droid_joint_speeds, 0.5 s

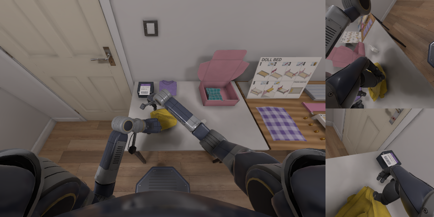R joints -2 36 -45 72 14 -62 18, 541 66 859, 1 0 -100, 87 49 0, 35, tips 15 23 124, 23 73 125, 6 73 125, -10 40 66, -21 39 60. L joints -24 -6 10 116 31 -81 -74, 358 49 878, 30 3 -95, -8 100 0, 0, tips 11 -47 123, 22 -45 124, 4 -56 126, -13 -47 122, -28 -48 110. Torso joints 637. Base. Head 0 56. Camera 104 0 1486, 56 0 -83, 0 -100 0

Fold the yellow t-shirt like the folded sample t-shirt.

[0.01, -0.05, -0.01, -0.01, -0.03, 0.05, 0.00, 0.72, 0.000, 0.003, -0.001, -0.001, -0.006, 0.001, 0.000, -0.003, 0.001, 0.002, 0.000, 0.000, -0.001, 0.002, 0.000, 0.00, 0.00, 0.00, 0.00, 0.00, 0.00, 0.00, 1.00, 0.000, 0.000, 0.000, 0.000, 0.000, 0.000, 0.000, 0.000, 0.000, 0.000, 0.000, 0.000, 0.000, 0.000, 0.000, 0.000, 0.000, 0.000, 0.000, 0.00, 0.00]
